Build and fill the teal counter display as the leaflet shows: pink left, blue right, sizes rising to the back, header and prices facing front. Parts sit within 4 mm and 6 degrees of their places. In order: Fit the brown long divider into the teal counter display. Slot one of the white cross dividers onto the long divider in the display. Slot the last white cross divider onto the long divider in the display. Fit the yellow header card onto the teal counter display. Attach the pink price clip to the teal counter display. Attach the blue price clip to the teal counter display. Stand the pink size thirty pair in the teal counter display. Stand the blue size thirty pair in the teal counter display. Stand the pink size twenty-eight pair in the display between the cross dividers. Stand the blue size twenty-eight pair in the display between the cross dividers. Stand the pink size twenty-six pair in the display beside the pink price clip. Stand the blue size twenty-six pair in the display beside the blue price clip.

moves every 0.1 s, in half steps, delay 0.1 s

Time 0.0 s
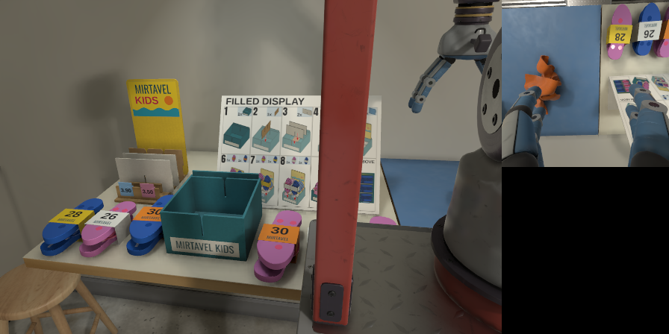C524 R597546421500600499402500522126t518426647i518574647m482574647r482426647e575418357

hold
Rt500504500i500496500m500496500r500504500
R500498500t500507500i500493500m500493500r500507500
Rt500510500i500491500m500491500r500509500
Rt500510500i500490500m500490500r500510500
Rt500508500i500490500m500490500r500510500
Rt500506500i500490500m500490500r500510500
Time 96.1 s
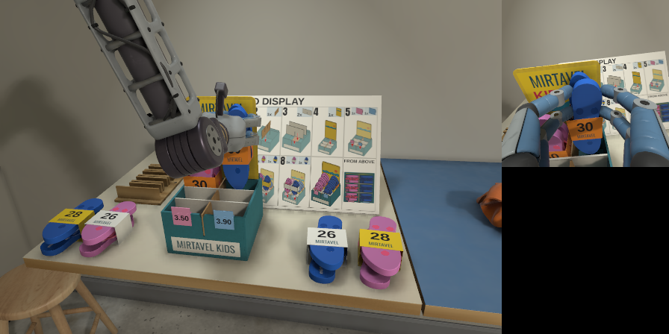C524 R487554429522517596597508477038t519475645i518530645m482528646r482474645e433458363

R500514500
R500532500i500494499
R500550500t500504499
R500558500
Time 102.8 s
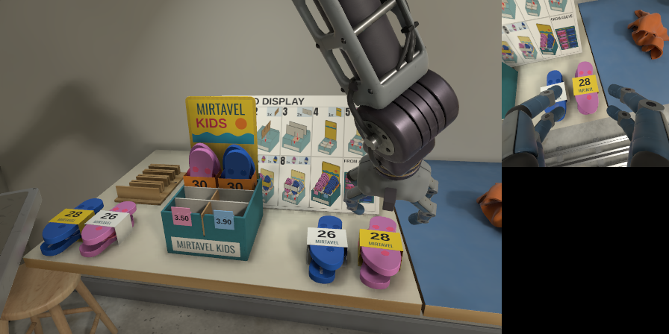C524 R550575377522579557592502461067t519458647i518542646m482542646r482458646e478451338

R517506537469496511500
R516510541469498511500
R517512545469498511500
R518514548469498511500
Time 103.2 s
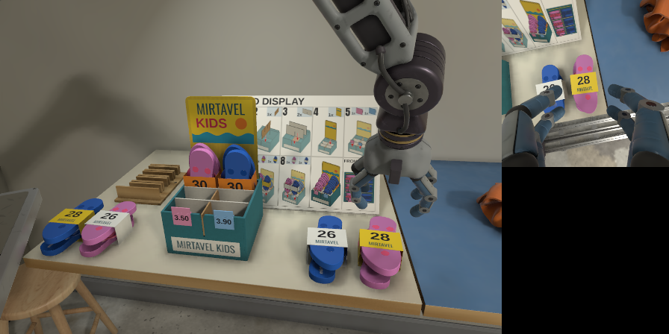C524 R554577386513593535593501464067t519458647i518542646m482542646r482458646e479455351

R519516552467496512500
R519518557463496511500
R521518557460496512500
R521518557462496513500
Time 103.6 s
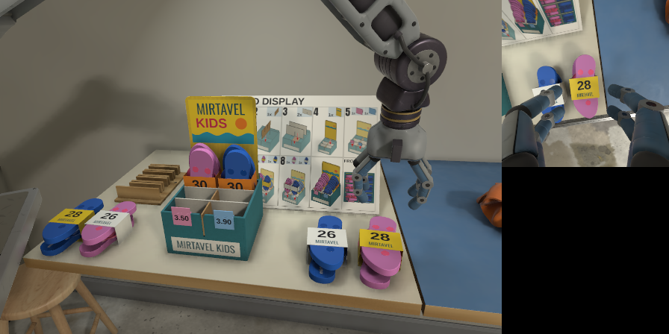C524 R558580395505599514594501466067t519458647i518542646m482542646r482458646e481463362

R521522553465498512500
R516526547470498509500
R511532531479498506500
R505534516489498503500
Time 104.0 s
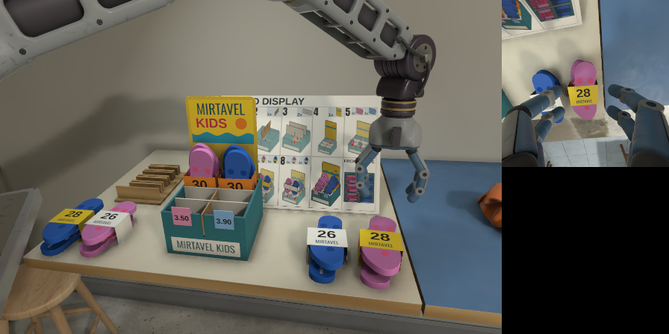C524 R562584405496599489595500468067t519458647i518542646m482542646r482458646e486485376

R503522505
hold
hold
R500500500
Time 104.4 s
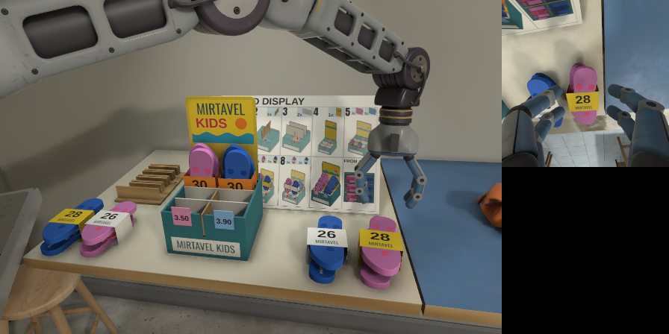C524 R563589407495598483595500469067t519458647i518542646m482542646r482458646e487493379

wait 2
R500520500
R499542502
R499560502
R497564501
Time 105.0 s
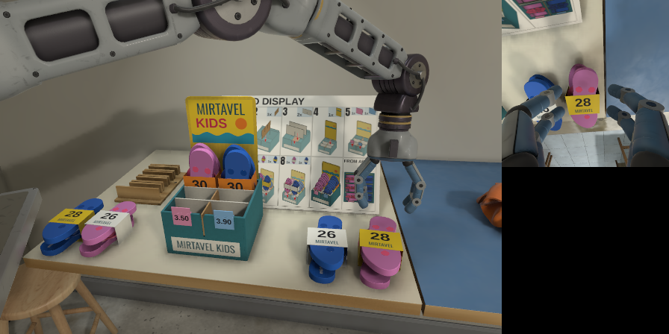C524 R562593407495598483595500469067t519458647i518542646m482542646r482458646e487496379

R500560500
R500546500
R500526500
hold
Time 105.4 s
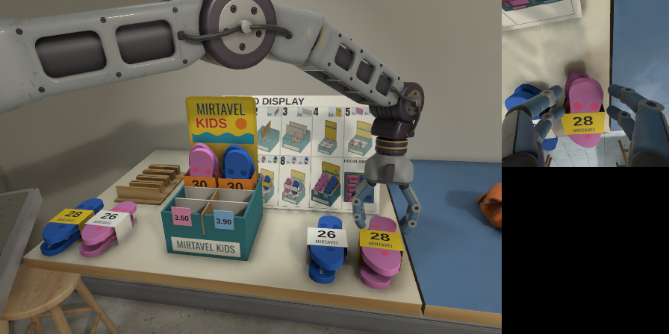C524 R562606407494598483595500469067t519458647i518542646m482542646r482458646e489505380

hold
hold
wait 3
R498500499
hold
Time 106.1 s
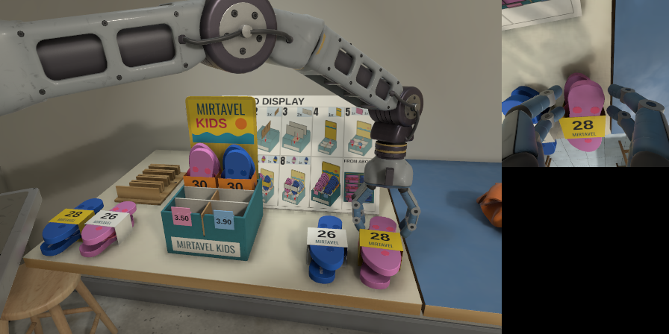C524 R562606407495598484595500469067t519458647i518542646m482542646r482458646e489505380

hold
hold
Rt500504500i500496500m500496500r500504500
Rt500507500i500493500m500493500r500507500
Rt500510500i500490500m500490500r500510500
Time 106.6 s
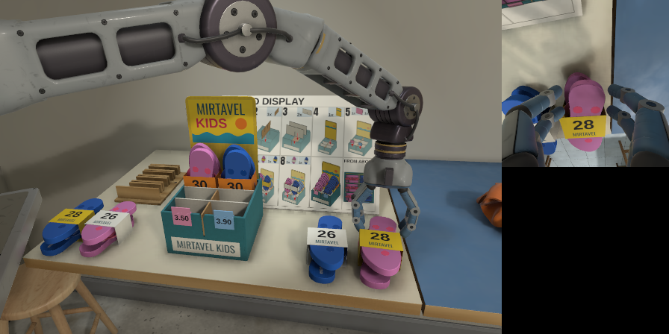C524 R562606407495598484595500469063t519460647i518540646m482540646r482460647e489505380

Rt500510500i500489500m500489500r500511500
Rt500511500i500489500m500501500r500511500
Rt500511500i500501500m500503500r500499500
Rt500503499i500494499m500494499r500506499
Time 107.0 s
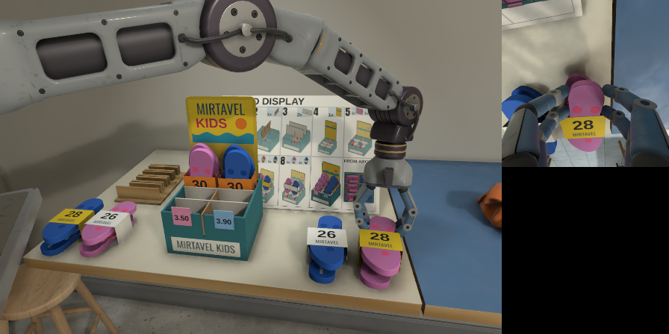C524 R562606407495598484595500469046t519470647i518533647m482533647r482467647e489505380

Rt500506497i500484496m500484497r500513496
Rt500510496i500474493m500477495r500520495
Rt500513496m500480495r500520494
R500490500i500479494
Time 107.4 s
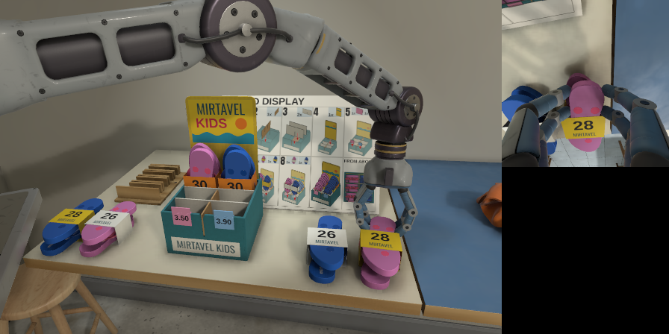C524 R562606407495598484595500469041t519472646i518530646m482530646r482469646e489505380

R500470500i500481495m500484496
R500442500504500499500
R500418500511500497500r500519495
R501408498521500494500
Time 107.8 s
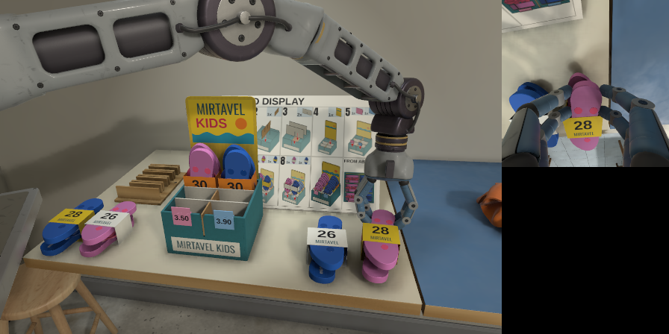C524 R562600407495599485595500469037t519475646i518528646m482527646r482471646e488499379

R499412496530500493500
R500420494536500493500
R500422494539498492500
R499424496537498491500
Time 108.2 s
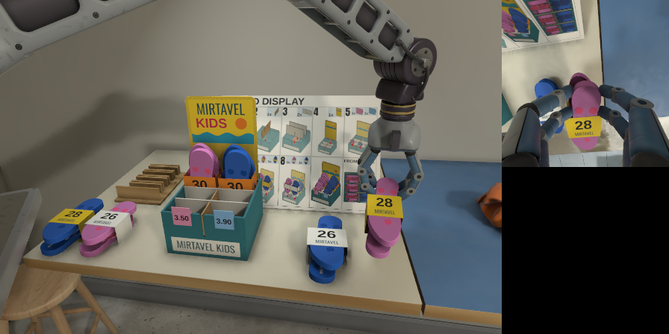C524 R562582407500600505595501469034t519476645i518527646m482526646r482473646e485477371

R499426496534498492500
R499440496529500495500
R499456496522500497500
R500474500513500498500
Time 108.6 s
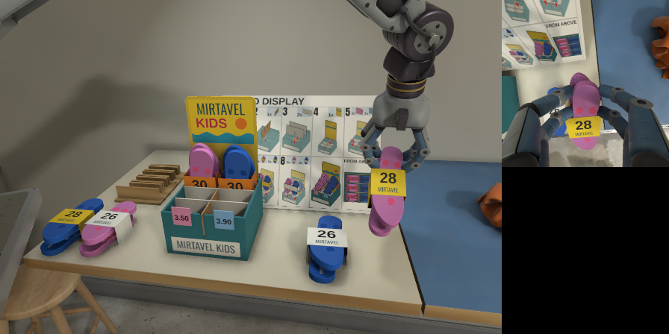C524 R562567407506595530595503470033t519477645i518526646m482525646r482474646e480461362

R500488500
hold
R500500500500500500500
hold
hold
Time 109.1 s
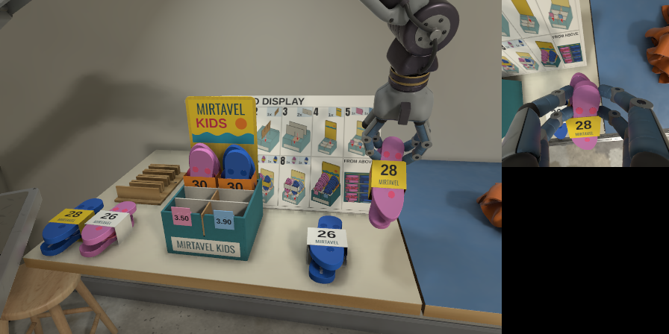C524 R562564407508593535596503471033t519477645i518526646m482525645r482474646e479459360

B497502499
B489507497
B477515493
B466522490
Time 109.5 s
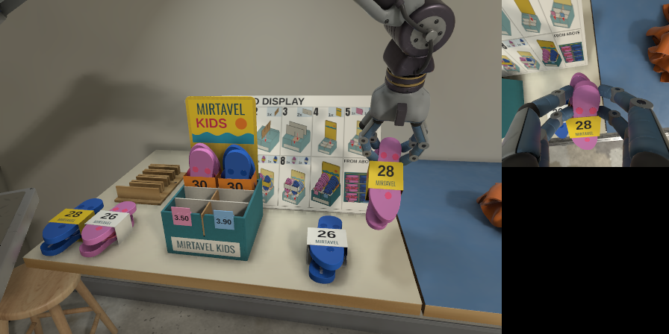C524 R558564406508593535595504470033t519477645i518526646m482525645r482474646e474459360

B457527487
B450530485
B446532483
B446532483
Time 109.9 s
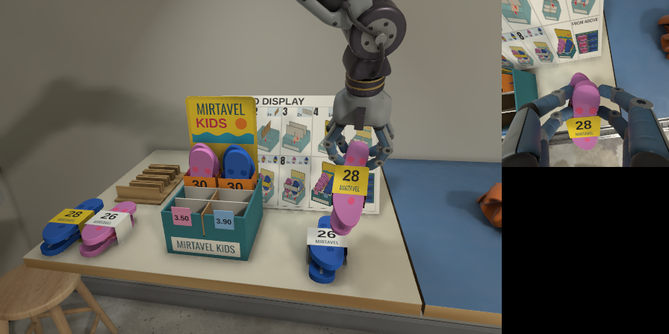C524 R541564403509593535594504466033t519477645i518526646m482525645r482474646e459459359

B449530484
B454526486
B462520489
B472514492
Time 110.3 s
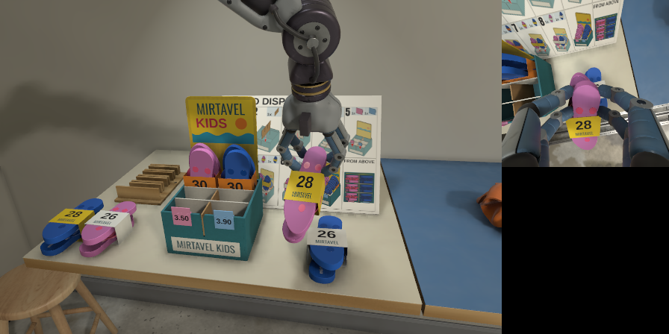C524 R521564398511593535592503462033t519477645i518526646m482525645r482474646e436459358

B484508495
hold
hold
hold
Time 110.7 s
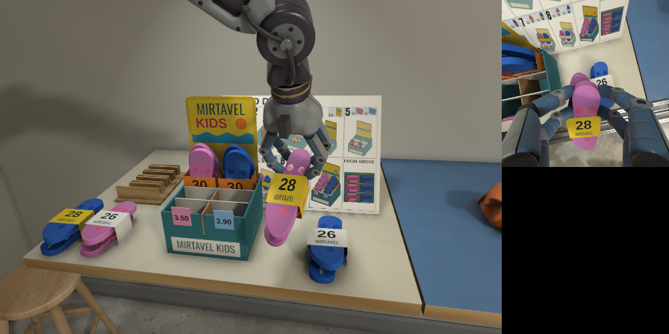C524 R515564396511593534592503461033t519477645i518526646m482525645r482474646e427459358

hold
hold
R488488504505500497500
R474476508512498496500
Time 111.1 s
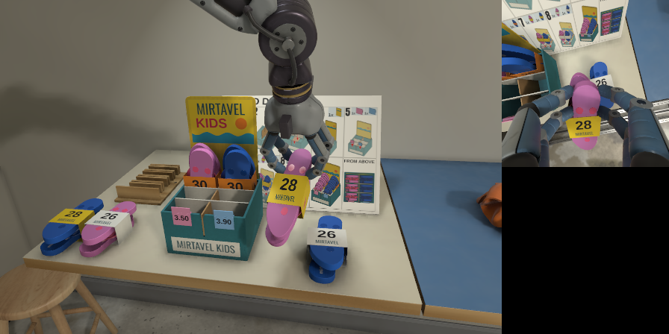C524 R515564397511593535592503461033t519477645i518526646m482525645r482474646e428459358

R460460514521496494500
R448450519528496492500
R438440522532496492500t500507498i500484495r500515496
R436440523535496490500
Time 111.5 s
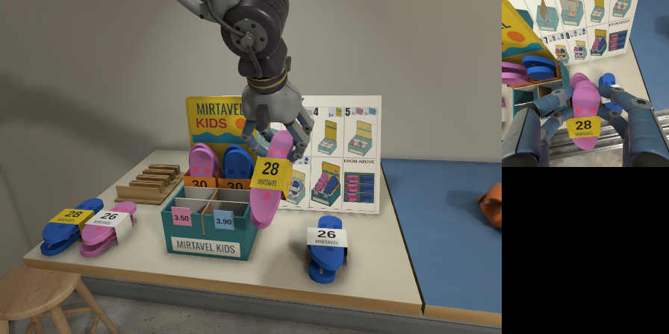C524 R506555401515585550593505464033t519477645i518526646m482525645r482474646e421449355

R436444523535496490500
R433450524535494490500
R432466526535494490500
R432486526537494491500
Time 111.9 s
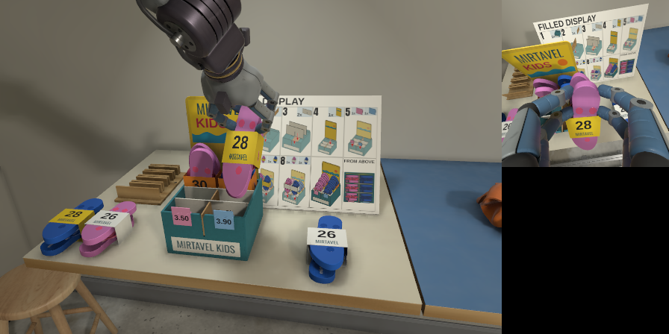C524 R492543407519568570595506468033t519477645i518526645m482525645r482474646e411438351

R434506527537494491500
R435524525537494491500
R434534527535494490500
R435536525535494488500
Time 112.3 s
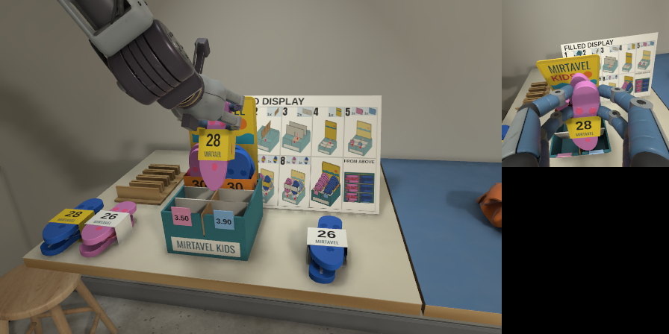C524 R478544413521546586596506473032t519477645i518525645m482525645r482474646e410437350

R439536526533496490500
R444534522530496491500
R456526519523496493500
R471518512516496495500
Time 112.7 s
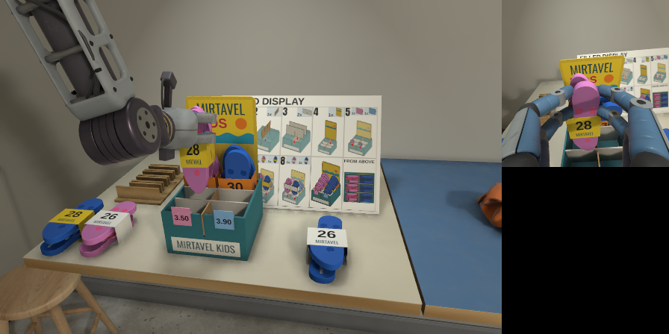C524 R465551418521524595597505477032t519477645i518525645m482525645r482474646e419446353

R485508508509498499500
hold
hold
hold
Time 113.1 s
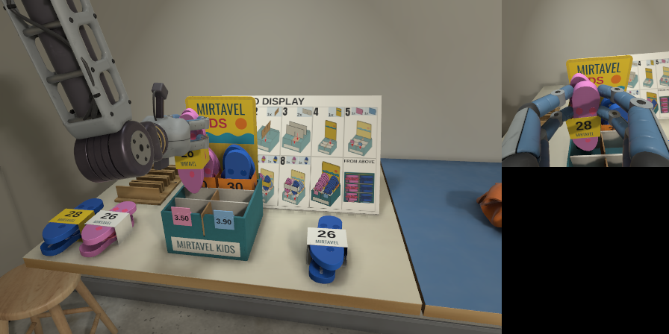C524 R463552420521518596597505478032t519477645i518525645m482525645r482474646e422450355

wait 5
R501500498
R503500499
hold
hold
hold
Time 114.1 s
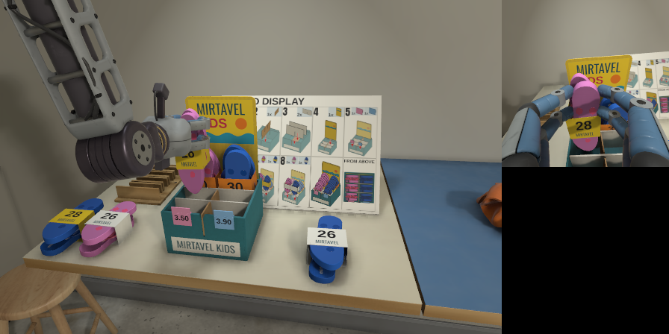C524 R463552420521519596598505478032t519477645i518525645m482525645r482474646e422450354

R497508501
R497516501502500501500
R497520501
R500516500
hold
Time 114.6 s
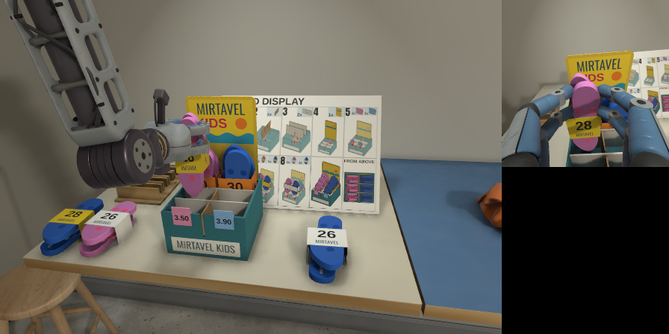C524 R463555420521518596597505478032t519477645i518525645m482525645r482474646e424453355

hold
hold
R500516500
R500532500
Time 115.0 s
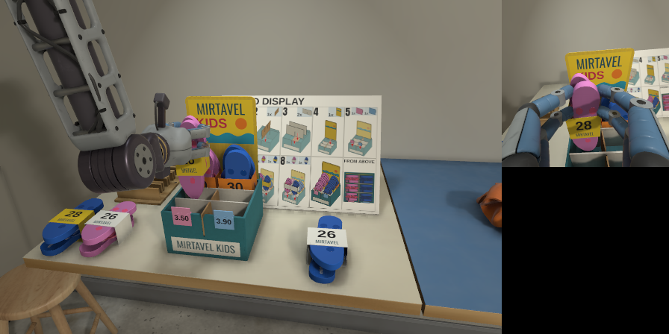C524 R463556420521518596597505478032t519477645i518525645m482525645r482474646e425454355

R500550500
R500558500
R501566498
R501564498
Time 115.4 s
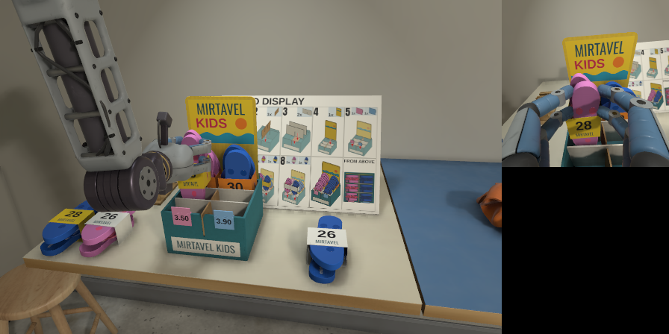C524 R463566420520518596597505478032t519477645i518525645m482525645r482474646e430462356

R501554498
R498542499
R498530499
R500520500
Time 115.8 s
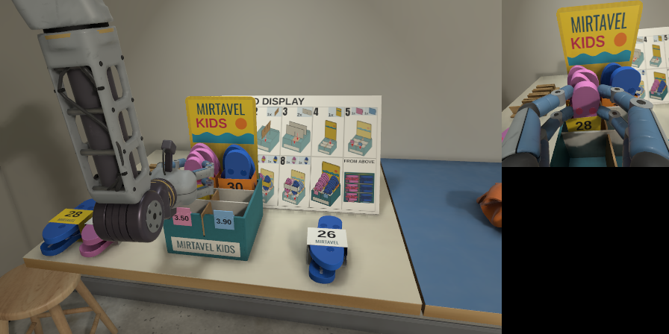C524 R463577420521518596597505478032t519477645i518525645m482525645r482474646e436473357

R500510500
hold
hold
Rt500503499i500492498m500494498r500508498
Rt500499500i500499500m500499500r500501500
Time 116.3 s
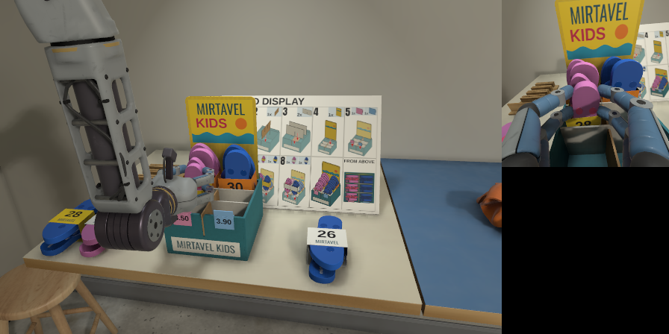C524 R463580420521518596597505478033t519476645i518525646m482525645r482474646e437475357

Ri500501500m500501500r500499500
hold
R500500500499500502500t500499500i500501500m500501500r500500499
Rm500501500r500500499
Rt500495500i500504500m500504500r500496500
Rt500489500i500509500m500510500r500491500
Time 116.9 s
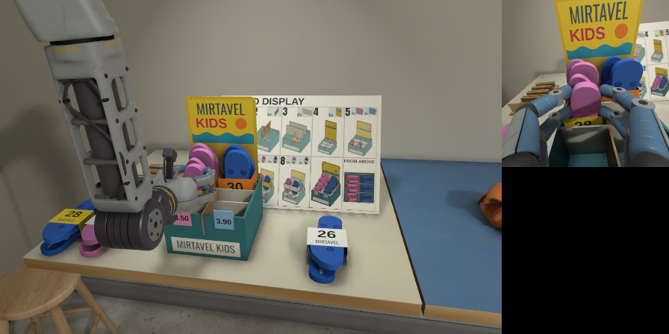C524 R463580420521518596597506478039t519473646i518529646m482528646r482470646e437475357

Rt500486501i500514501m500515501r500487501
Rt500491501i500509501m500513501r500492501
Rm500505500
Rm500499500
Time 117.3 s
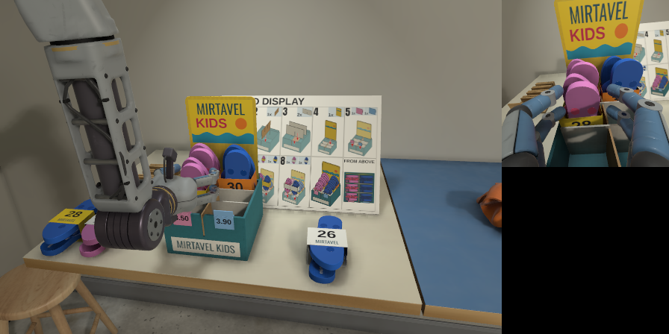C524 R463580420520518596597506478064t519460647i518540647m482542647r482459647e437475357

hold
hold
R497494484t499498500i500501500m500501500r500499500
R492484466t499495500i500505500m500505500r500495500
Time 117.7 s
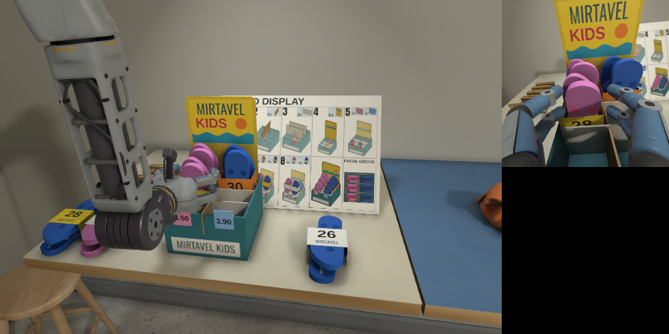C524 R463580419520518596597506478065t519460647i518541647m482541646r482459647e437475357

R488468454498500499500t500492500i500508500m500508500r500492500
R481452456493500502500t500490500i500511500m500510500r500490500
R476426475487500502500
R473408498480500504500
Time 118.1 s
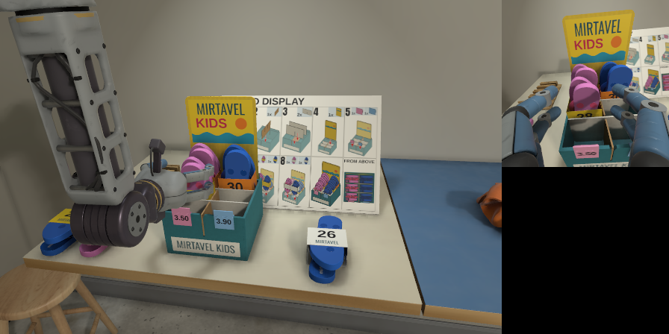C524 R459572410521522595597506478084t518450647i518550647m482550647r482450647e434467350

R471398512477500505500
R470394515477500505500
R470392515477498505500
R467394517477498505500
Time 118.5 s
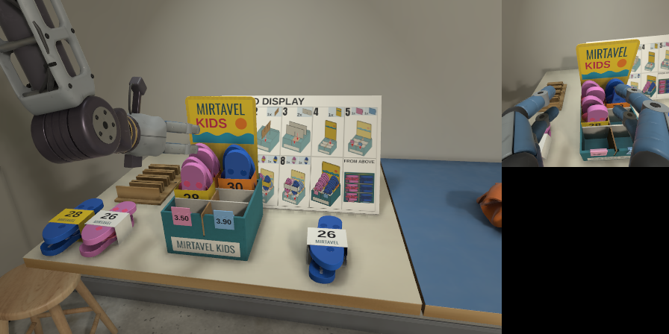C524 R453550413520537591597505477088t518448647i518552647m482552647r482448647e414441351

R463398517473500504500
R455406523471500505500
R447426527466498508500
R441452531463498509500
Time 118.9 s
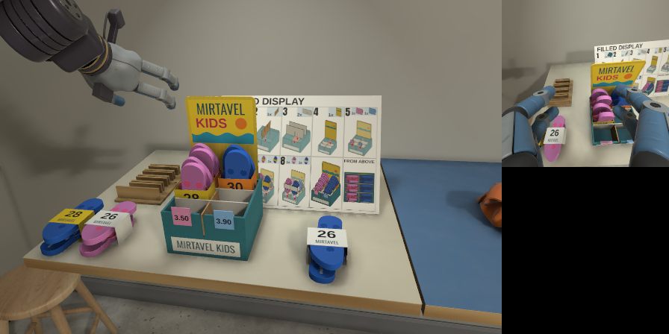C524 R444530417517556581597504476088t518448647i518553647m482552647r482448647e384420351

R441472531466500508500
R442488529468500506500
R450496526470500507500
R455498523473500506500
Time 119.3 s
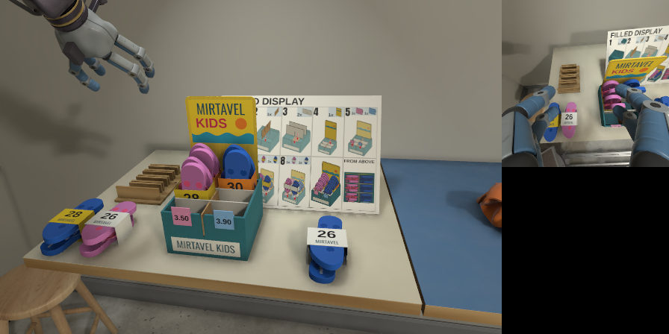C524 R432526423513575565597504476088t518448647i518553647m482552647r482448647e364414351

R457498522475500505500
R456498524477500505500
R458498524479500506500
R459500522479498506500
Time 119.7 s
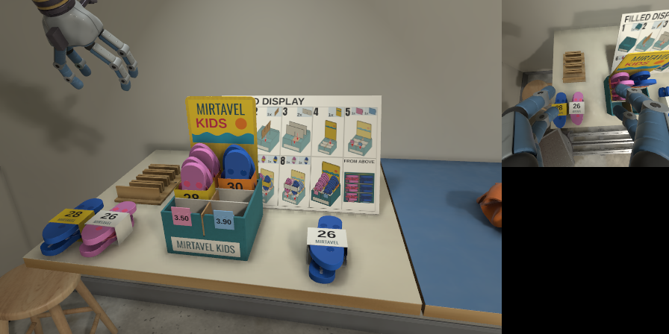C524 R421526428510587549597503475088t518448647i518553647m482552647r482448647e357412352

R457498522477498507500
R452500524475500506500
R446500529470500507500
R442502529466500508500
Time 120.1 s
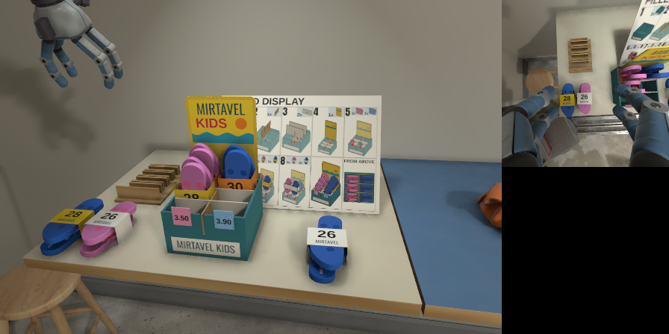C524 R411526432506595532597502476088t518448647i518553647m482552647r482448647e355413355

R439514531464500507500
R439530533466500508500
R446562529470500507500
R456586524475500506500
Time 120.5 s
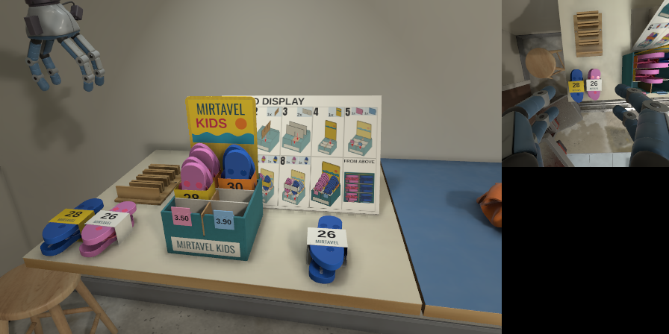C524 R400531438502600510597501475088t518448647i518553647m482552647r482448647e357414363

R467600517482500505500
R477606512486500504500
R480608508489500503500
R482608511491500503500
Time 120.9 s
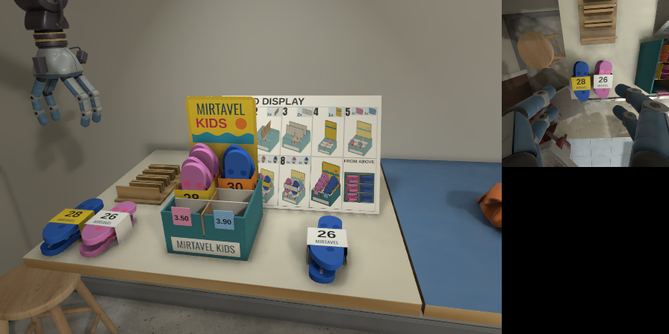C524 R394552441498600496597500475088t518448647i518553647m482552647r482448647e363422381

R480606510491500501500
R482606509489500501500
R482602509489500503500
R484592510491500503500
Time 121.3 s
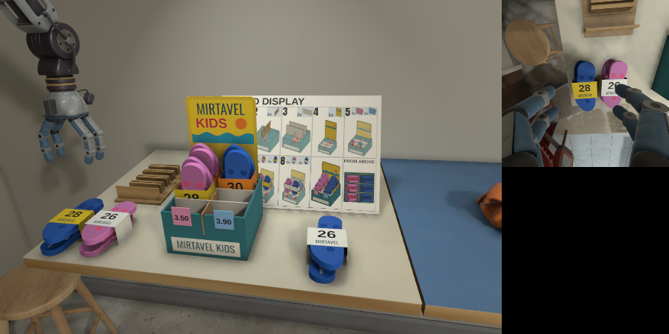C524 R390575442497599488597500475088t518448647i518553647m482552647r482448647e368433399

R487570506
R491548503497500501500
R496524501
R499508502
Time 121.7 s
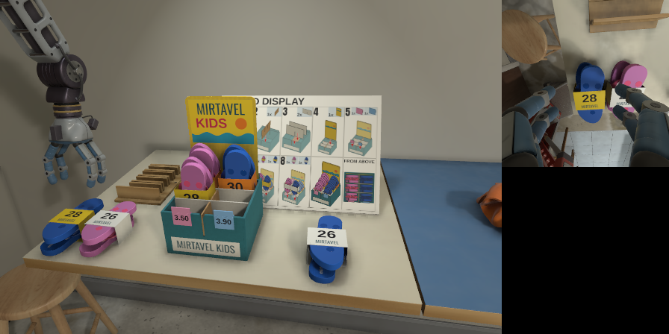C524 R387589443495598483597500475088t518448647i518553647m482552647r482448647e371444410

hold
hold
hold
R502520501
R502542501
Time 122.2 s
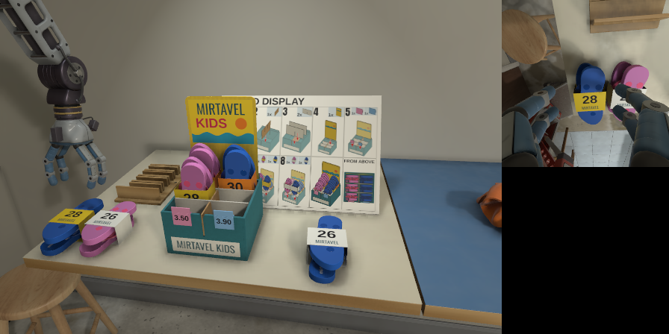C524 R387589444495599484597500475088t518448647i518553647m482552647r482448647e371445411

R503560499498500499500
R501564498
R502560501
R502544501
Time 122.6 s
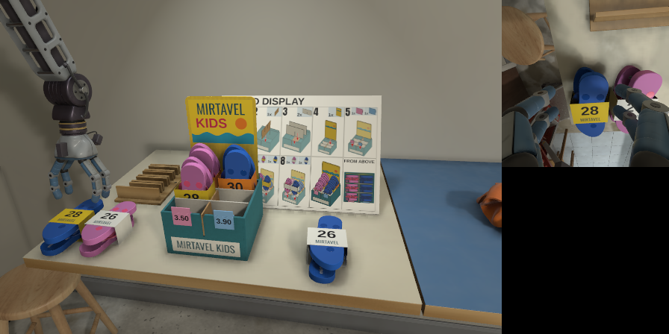C524 R388602443496598483597500475088t518448647i518553647m482552647r482448647e375455419

R500524500
hold
hold
hold
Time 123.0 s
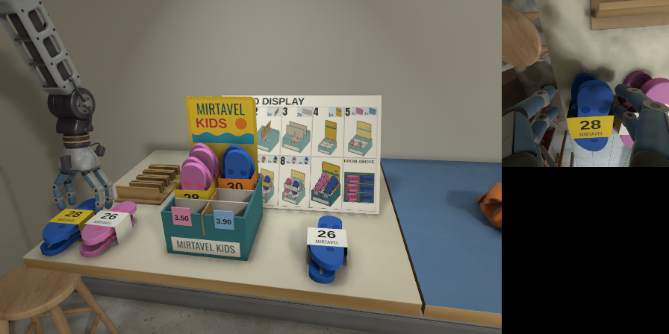C524 R388606444496598483597500475088t518448647i518553647m482552647r482448647e375458420

Rt500506500i500497500m500496500r500503500
Rt500510500i500494500m500493500r500506500
Rt500512500i500491500m500490500r500509500
Ri500489500m500489500r500511500
Ri500489500m500488500r500511500
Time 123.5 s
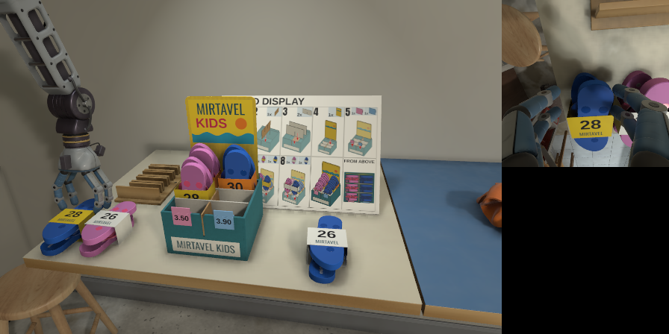C524 R388606444496598483597500475070t518459647i518546647m482545647r482455647e375457420

Rt500503500i500489500m500488500r500512500
Rt500506500i500489500m500488500r500512500
Rt500508500i500488500m500501500r500512500
Rt500510500i500488500r500504500
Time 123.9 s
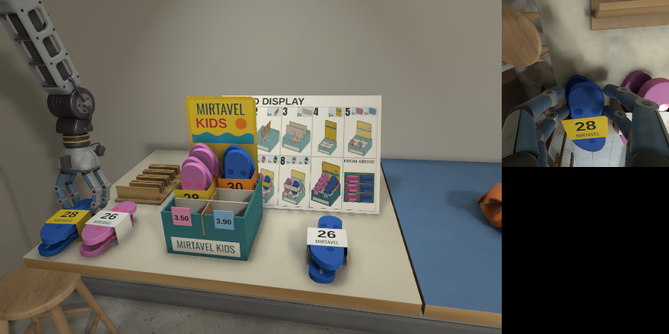C524 R388606444496598483597500475054t518463647i518534647m482534647r482467647e375457420

Rt500510500i500500499r500500499
Rt500508500r500499499
Rt500504499i500489497m500490499r500511498
Rt500507497i500478495m500482497r500518496
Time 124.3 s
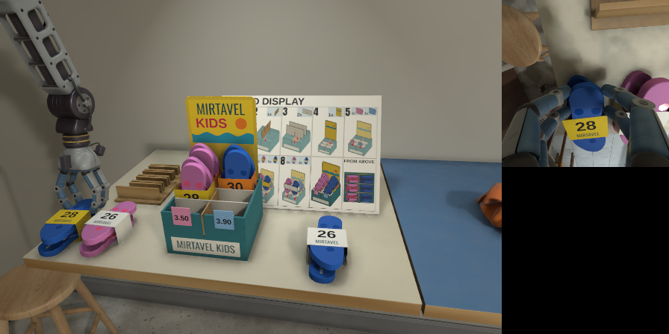C524 R388606444496598483597500475043t518473647i518532647m482537647r482468647e375457420

Rt500511496i500471492m500477495r500523494
R500490500i500475492m500481495
R500472500501500498500t500512496i500478493m500483496
R500450500501500496500t500512496m500485496r500522493
